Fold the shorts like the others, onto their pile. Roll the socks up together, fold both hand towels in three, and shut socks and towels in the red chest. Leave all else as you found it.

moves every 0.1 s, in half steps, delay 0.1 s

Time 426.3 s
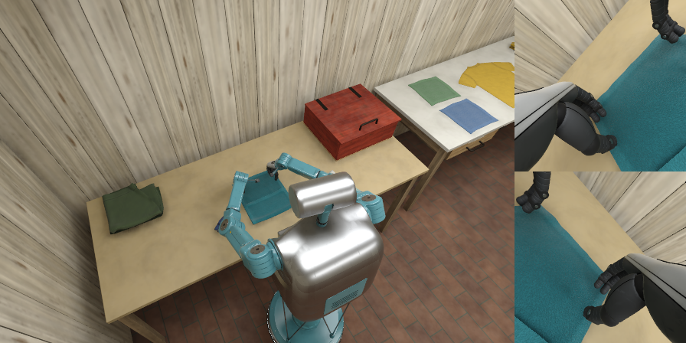C552 R509862528505599491448510585035t515522624i521572625m504572625e581810473 L463862506503599490533490406036t515479624i521428625m504428625e459810415

R486494525513500507500 L488494527514500505500
R488496517510500505500 L490496517510500503500
R493498509 L497496510
hold
hold
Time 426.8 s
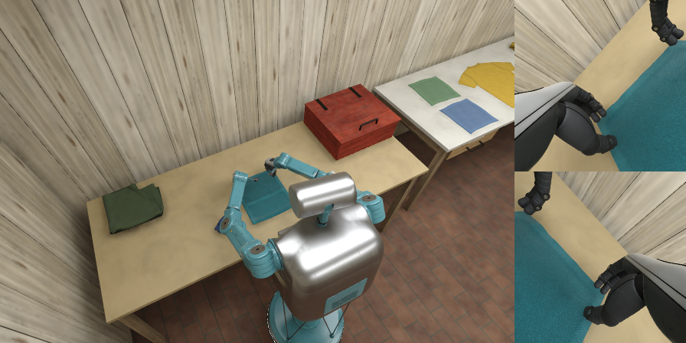C552 R506861533501600500448501585035t515522624i521572625m504572625e579809473 L461860512500600499533499406036t515479624i521428625m504428625e460809417

hold
R497504512502502502500t500501500i500498500m500499500 L493506509502500502500t500498500i500502500m500502500
R494508522504502504500t500505499i500497499m500498499 L488510521504498502500t500494500i500503500
R492510525506502505500t500502500i500498500m500497500 L490512525506496503500t500498500i500502500
R492514523506504503500t500502500i500499500m500499500 L492514523508496501500t500497500i500502500m500501500
R492518519504504502500t500508498i500495499m500497499 L492518519506496501500t501491498i500506499m500504499
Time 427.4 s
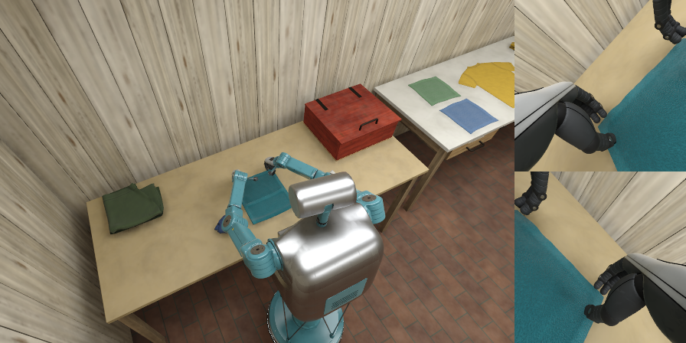C552 R505862537499600502449498586030t516525624i521570625m504570625e577808473 L459862515499600502535502406030t515475624i521430625m504430625e463808419

R495520516504502502500t500499500i500501500m500499500 L493522513504496502500t500499500i500501500m500501500
R497522510t500504500i500497500m500498500 L495524510t500493499i500504499m500503500
R497522506t500497501i500501501m500500501 L495522506502500500500t499504501i500498501m500500501
R498516504t500503500i500498500m500499500 L498514504
Rt500498500i500501500m500501500
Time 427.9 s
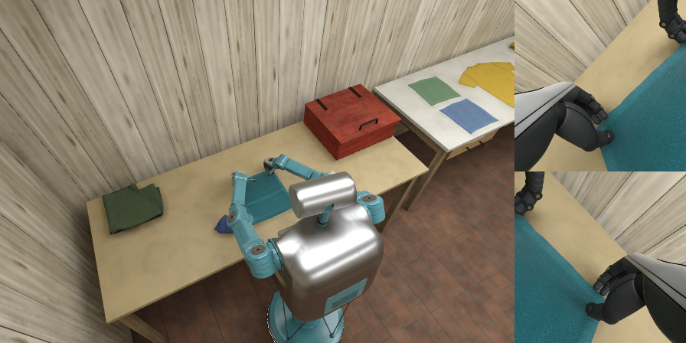C552 R503868541497600504450495587025t516528624i521567625m504568625e570806471 L458868519498600505537506407021t515470624i521434625m504433625e468806423

hold
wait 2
L500500500
Rm500499500
R500504500 L500504500
R500506500 L500506500
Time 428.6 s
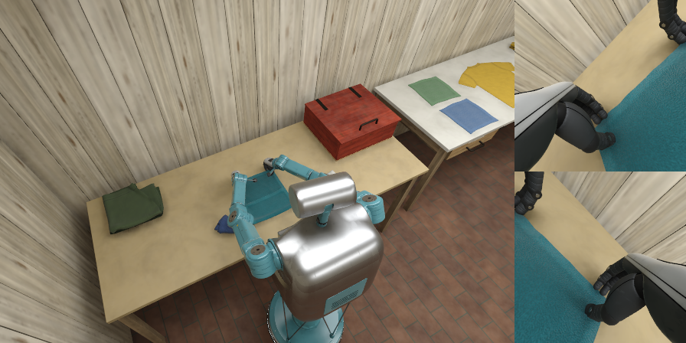C552 R503868541497600505450495587027t515526624i521568625m504568625e570806471 L457868519498600505537506407027t515474624i521432626m504432626e469806423

R498506500 L500506500
R500506500t500505499i500497499m500498499 L500506500
Rt501510498i500494499m500497499 L500508500
R500506500t501512498i500493499m500496499
Lt501500500
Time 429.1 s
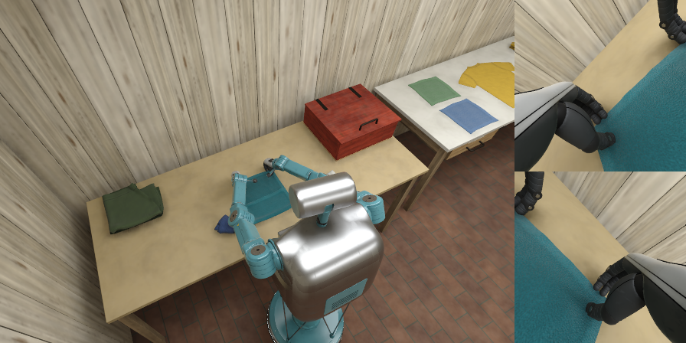C552 R503869541497600505450495587021t516530623i521565624m504566624e569805470 L458870519498600506537506407027t515474624i521432626m504432626e470805424

Rt500502500
Rt500498500i500500501
Rt499497501i500501501m500499501
Rt499496502i500502501
Rt499496502 Lm500500499
R502504498t500501500i500498499m500498499 Lt501495500i500507499m500506499
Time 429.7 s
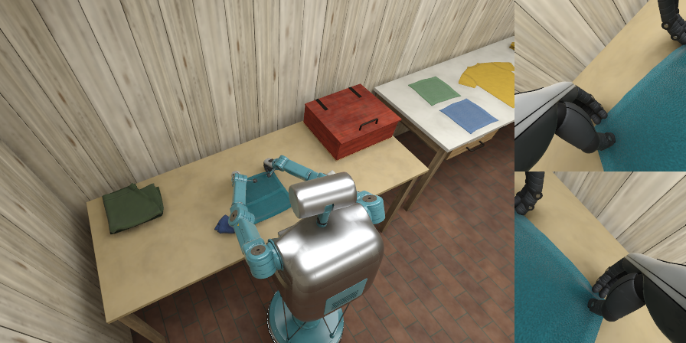C552 R503869541497600505450494587012t516535623i521562625m504563625e568805470 L458870519498600505537506407027t515474624i521432626m504432626e470805424

R502506496t501508498i500493498m500495499 L500508496m500505500
R504508496t501513495i500490497m500494498 L503508494i500506500
R504506496 L503508494t500496500i500504500m500504500
R504506496t501509497i499494498m500497499 L503508494t500496500i500505500m500505500
R505506494 L501508492t501496500i500506500m500505500
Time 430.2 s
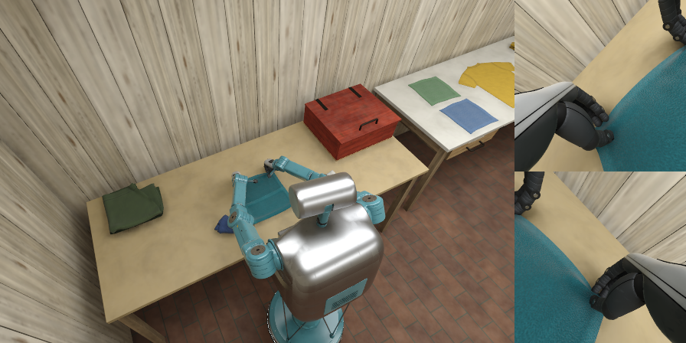C552 R503870540497600505450494587002t516541621i521557624m504558623e570807470 L458870519498600506537506407015t514469624i521440625m504439625e469806423

R505506494i499493498m500498500 L501508492t501496500i500505500m500505500
R505508494t501509497i500492498m500497500 L501508492t501496500i500506500m500505500
R505508494 L503508492t501496500i500507499m500505500
R507508493m500496499 L503510492t500496500i500508499m500506500
Rt501510497i500491497 L501510492t500495500i500508498m500506499
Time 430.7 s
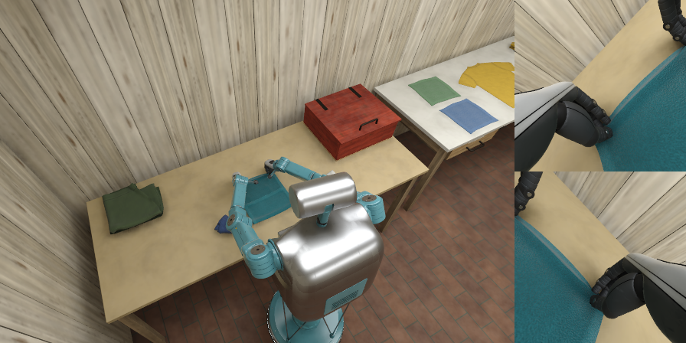C552 R504870539497600505450494587000t516542622i521557624m504557624e573809470 L459870517498600506537506407003t515464624i522446626m504445626e467809420

Lt500495500i499502499m500506499
R502510498 Lt500497499i499504499m500502499
Rt501511496i499490497m501496499 Lt501490497i498510497m500505498
Lt502484494i498515494m501507496
Lt502479492i498517493m501508496
